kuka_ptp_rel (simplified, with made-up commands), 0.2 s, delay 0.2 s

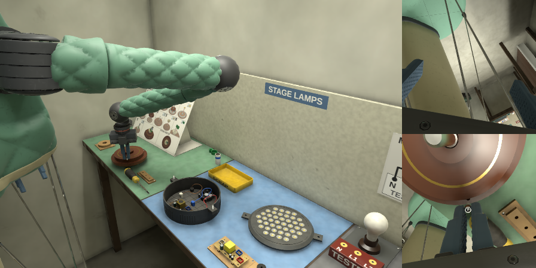R joints 81 30 -117 122 66 -69 -119, 516 -22 70, -1 -1 -100, 61 -80 0, 8. L joints -42 33 6 131 71 -85 42, 244 279 -8, -16 -65 -74, 51 -70 50, 110. Torso joints 870. Base. Camera -295 -895 679, 79 47 -41, 50 -87 -2

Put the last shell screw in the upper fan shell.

R: PTP_REL {A1 0.01, A2 -0.09, A3 0.01, A4 -0.08, A5 0.07, A6 -0.02, A7 0.00}
R: GRIP(7.0)
L: PTP_REL {A1 0.02, A2 0.02, A3 0.04, A4 -0.08, A5 0.10, A6 -0.01, A7 -0.06}
SET_base({forward 0.0, left 0.1, turn_left 0.05})
